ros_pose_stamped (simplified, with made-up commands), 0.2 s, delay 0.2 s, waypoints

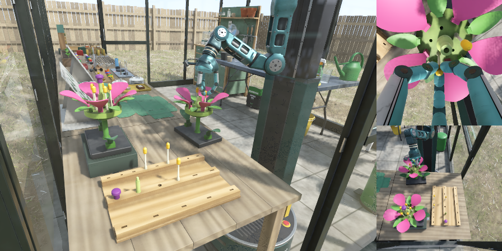R 324 -120 228, -2 0 -100, -97 -23 2, 6, tips 0 -10 151, 9 5 151, -11 6 151. Base. Camera 951 647 509, -53 -74 -41, -83 56 4
pose: {position: {x: 0.3236, y: -0.1197, z: 0.2279}, orientation: {x: 0.783, y: -0.621, z: -0.008, w: 0.008}}
gripper: {position: 0.0059}
thumb: {thumb_x: 0.0000, thumb_y: -0.0105, thumb_z: 0.1511}
index: {index_x: 0.0093, index_y: 0.0054, index_z: 0.1513}
middle: {middle_x: -0.0108, middle_y: 0.0062, middle_z: 0.1512}
base: {forward: 0.0000, left: 0.0000, turn_left: 0.000}

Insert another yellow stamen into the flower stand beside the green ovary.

pose: {position: {x: 0.3235, y: -0.1197, z: 0.2281}, orientation: {x: 0.783, y: -0.621, z: -0.008, w: 0.008}}
gripper: {position: 0.0110}
thumb: {thumb_x: 0.0000, thumb_y: -0.0135, thumb_z: 0.1506}
index: {index_x: 0.0109, index_y: 0.0067, index_z: 0.1518}
middle: {middle_x: -0.0125, middle_y: 0.0076, middle_z: 0.1516}
base: {forward: -0.0001, left: 0.0000, turn_left: 0.000}
